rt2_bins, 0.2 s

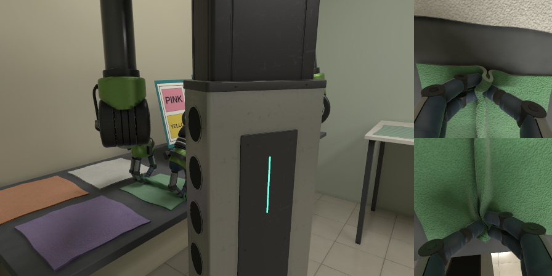R 211 42 17, 1 -2 -100, 46 -89 2, 1, tips 0 -7 141, 12 10 144, -12 12 145. L 385 131 17, -1 2 -100, 46 -89 -2, 0, tips 0 6 141, 12 -9 144, -12 -10 144. Base. Camera -583 299 399, 89 -38 -23, -40 -92 0

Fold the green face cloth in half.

0 128 128 134 128 128 128 255 128 128 128 128 128 128 128 128 128 128 128 133 128 128 128 255 128 128 128 128 128 128 128 128 128 128 128 128
